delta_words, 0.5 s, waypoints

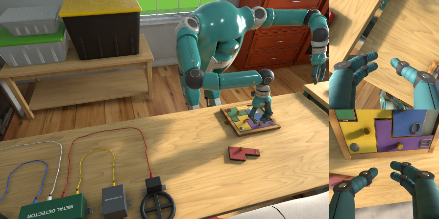R 473 723 716, 15 98 -16, 96 -10 26, 22, tips 0 -20 145, 12 19 146, -12 19 147. L 819 620 920, 23 92 -31, -75 -4 -66, 24, tips 0 21 145, 12 -20 146, -12 -20 146. Base. Camera 1537, 0 67 74, 100 -1 0

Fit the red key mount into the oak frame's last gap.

R left 108 down 23 near 119 tipnear 6 ccw 30 tipleft 8 open 1t500500500i500500500m500501500 L right 0 tipaway 0 open 1t500500500i500499500m500499500 B500500500
